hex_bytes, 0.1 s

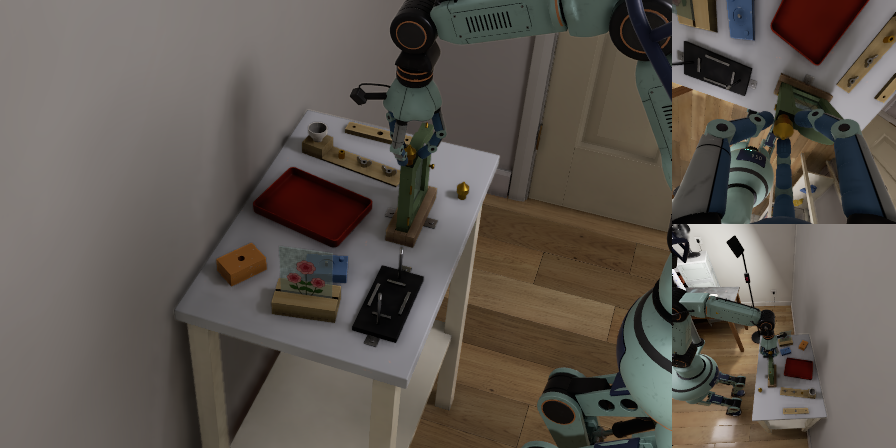R 141 1110 1392, 0 100 0, 47 0 88, 29, tips 0 -22 147, 20 11 146, -20 11 146. Base. Camera 1315, 1 68 74, 100 -1 0

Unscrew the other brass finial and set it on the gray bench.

80080080080480EAA8CB2800800800800800800800800800800800800
